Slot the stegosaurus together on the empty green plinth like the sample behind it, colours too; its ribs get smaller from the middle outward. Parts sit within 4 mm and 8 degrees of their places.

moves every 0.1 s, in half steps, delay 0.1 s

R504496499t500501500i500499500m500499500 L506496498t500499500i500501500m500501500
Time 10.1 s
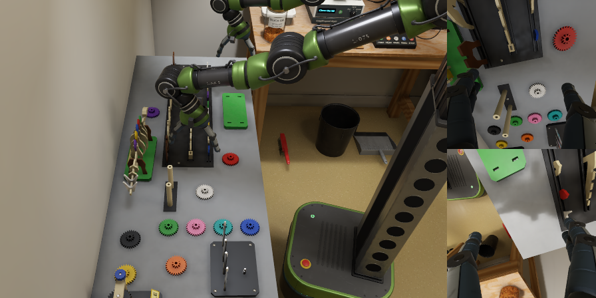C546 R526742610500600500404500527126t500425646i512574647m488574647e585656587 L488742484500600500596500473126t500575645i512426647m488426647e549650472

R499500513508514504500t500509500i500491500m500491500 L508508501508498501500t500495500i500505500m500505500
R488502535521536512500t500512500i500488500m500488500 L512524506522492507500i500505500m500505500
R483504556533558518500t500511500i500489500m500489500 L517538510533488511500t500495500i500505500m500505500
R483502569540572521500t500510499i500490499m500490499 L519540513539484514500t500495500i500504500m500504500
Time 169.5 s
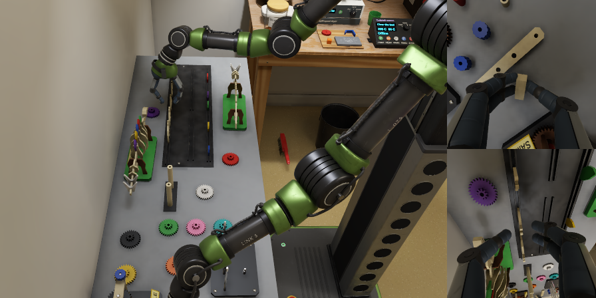C546 R462747544510597480599491505031t500475645i512524646m488524647e558675538 L492766341523597489431509428010t500513644i512486646m488486646e564674394

L493438569504490519500
L491434595511488522500
L490436613517486520500
L488442624523486518500
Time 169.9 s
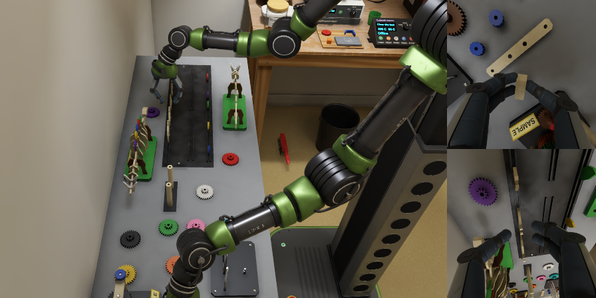C546 R463746544510597480599491505031t500475645i512524646m488524647e558675538 L490756352513599493435503425010t500513644i512486646m488486646e574681402

L487450627527486517500
L489456629530486515500
L491458629532486514500
L492460631533484511500
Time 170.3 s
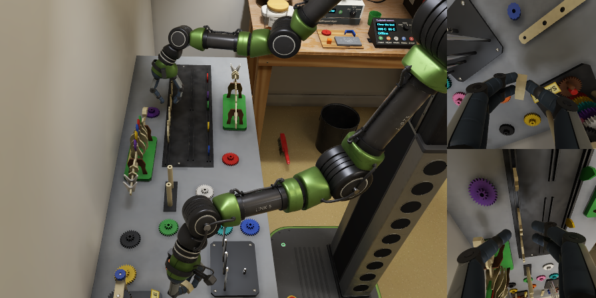C546 R462747544510597480599491505031t500475645i512524646m488524647e558675538 L487747376502599511441510420010t500513644i512486646m488486646e580684408

L495462631534484510500
L496462633535484507500
L498462632536482506500
L499462633538482505500
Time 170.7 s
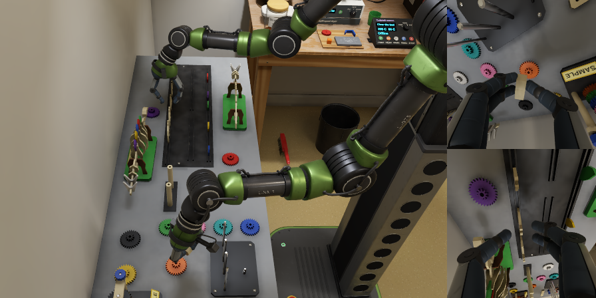C546 R462747544510597480599491505031t500475645i512524646m488524647e558675538 L486742396496596527447520418010t500513644i512486646m488486646e583686412

L502464631538480502500
L505464631539480499500
L505464631539478497500
L507464630540476494500
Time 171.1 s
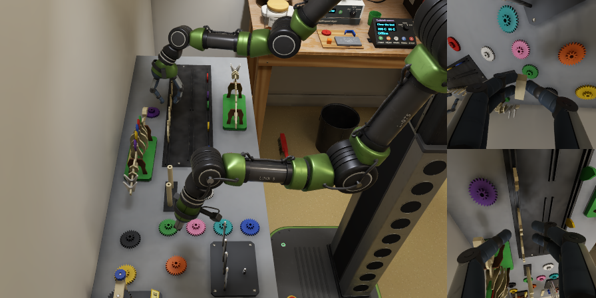C546 R462747544510597480599491505031t500475645i512524646m488524647e558675538 L486736418490588546456537418010t500513644i512486646m488486646e585686415

L510464631539474489500
L512464631540472487500
L514466633539472482500
L515468632539468479500
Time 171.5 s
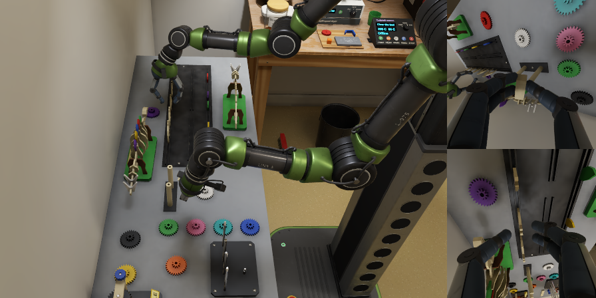C546 R462747544510597480599491505031t500475645i512524646m488524647e558675538 L487730441486577562471557423010t500513644i512486646m488486646e586686417

L515470632537466473500
L518474632537462469500
L519478634534460461500
L523484636532456455500
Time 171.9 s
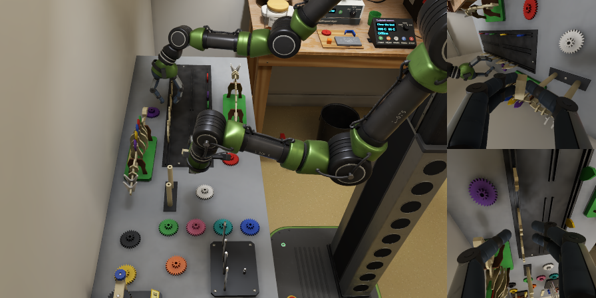C546 R462747544510597480599491505031t500475645i512524646m488524647e558675538 L489725463483565574496575434010t500513644i512486646m488486646e584686421

L526492636526452447500
L530502636519448440500
L535514632511444433500
L542528627501440426500
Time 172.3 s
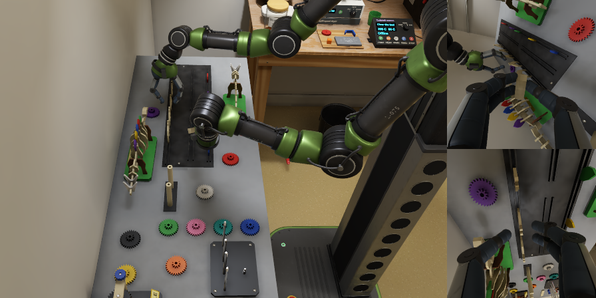C546 R462747544510597480599491505031t500475645i512524646m488524647e558675538 L494724489480560578542577452010t500513644i512486646m488486646e579684427

L552540620489438422500
L559548613478438420500
L569552600466440418500
L576552586458442420500
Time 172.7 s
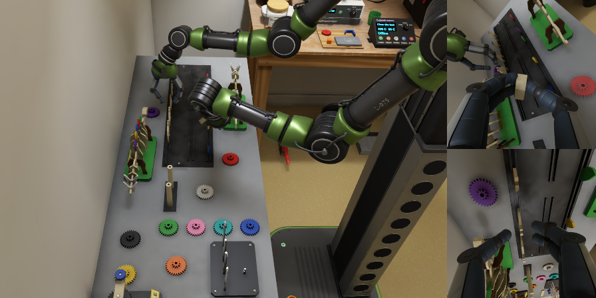C546 R462747544510597480599491505031t500475645i512524646m488524647e558675538 L502732509485575564585543470010t500513644i512486646m488486646e572679437

L583548571447446422500
L584542556443450427500
L576536537446458438500
L560532521454468452500
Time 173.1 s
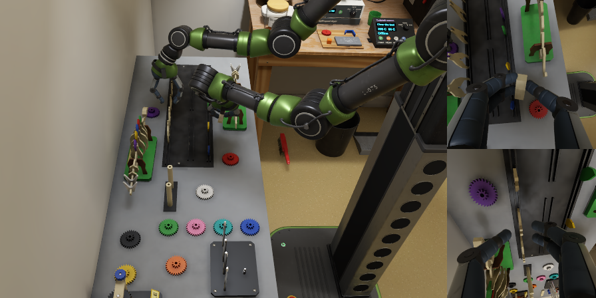C546 R462747545510597479599491505031t500475645i512524646m488524647e558675538 L514740519503592540599502489010t500513644i512486646m488486646e563670450

L541530510468480469500
L527526503480488482500
L516516498491494491500
hold
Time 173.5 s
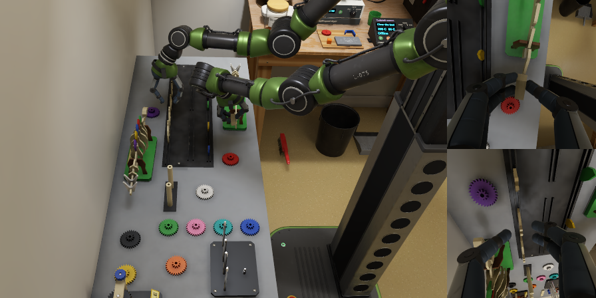C546 R462747545510597479599491505031t500475645i512524646m488524647e558675538 L521745521516596524598483502010t500513644i512486646m488486646e558662458

Lm500510496
L502498496500500500500
hold
hold
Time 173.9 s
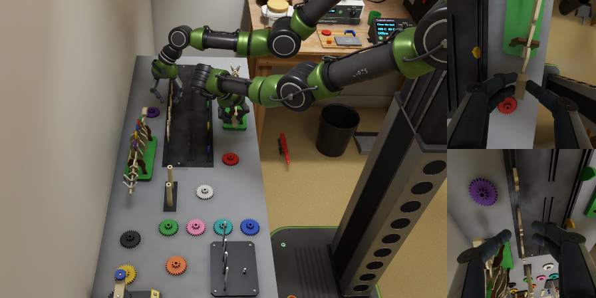C546 R462747544510597479599491505031t500475645i512524646m488524647e558675538 L521746521517596523598481503010t500513644i512486646m488486646e557661458

hold
L505500497
L507504495
L507506495
hold
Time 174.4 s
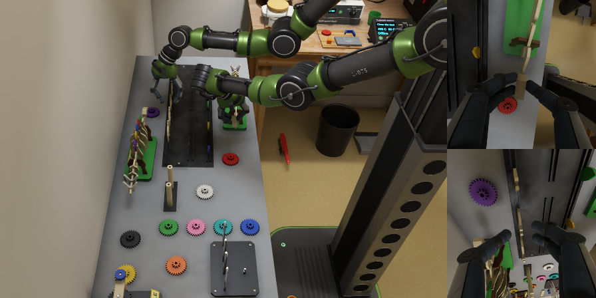C546 R462747544510597479599491505031t500475645i512524646m488524647e558675538 L522746520517596523598481503010t500513644i512486646m488486646e557662458

L503502498
L505502497
hold
L508500497
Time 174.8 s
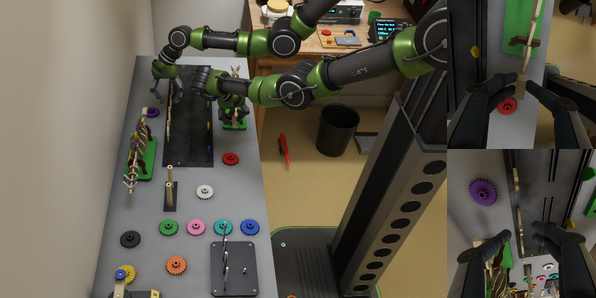C546 R462747544510597479599491505031t500475645i512524646m488524647e558675538 L522747520517596523598481503010t500513644i512486646m488486646e557661458

L510498497
L512498496501500504500
L512498496500500514500
L512500496500500524500
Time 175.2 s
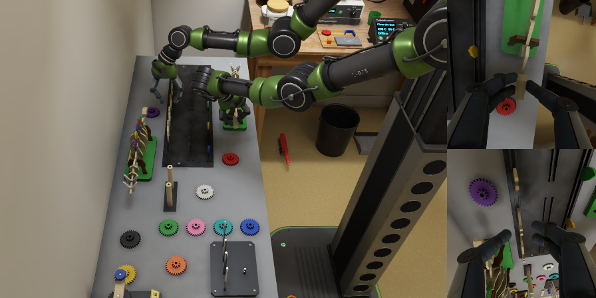C546 R462747544510597479599491505031t500475645i512524646m488524647e558675538 L523747520516596523598483503010t500513644i512486646m488486646e560665456

L513500498500498532500
L512498499500498534500
L508498497501500529500
L503500498501500522500
